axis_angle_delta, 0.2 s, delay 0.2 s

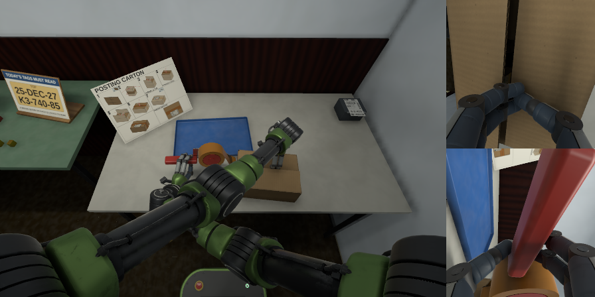R 579 144 141, 97 -24 2, 4 23 97, 18, tips 0 -17 145, 12 21 148, -12 14 146. L 565 -217 119, -26 1 -97, 96 -7 -26, 0, tips 0 1 143, 12 -4 145, -12 -4 146. Base. Head 0 55. Camera 105 2 900, 57 0 -82, 0 -100 0

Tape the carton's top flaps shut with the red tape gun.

right position: 0.0 -0.6 -2.0; rotation: 0.94 -0.33 -0.04 1.5; gripper: 0.3; thumb: 0.0 2.0 -0.9; index: 0.0 -2.3 -1.0; middle: 0.0 -1.2 -0.5
left position: -0.2 0.1 -0.7; rotation: 0.98 0.08 0.20 0.5; thumb: 0.0 -0.8 -0.5; index: 0.0 0.5 -0.3; middle: 0.0 0.9 -0.4
base: 0.0 0.0 0.0
head: 0.1 0.0
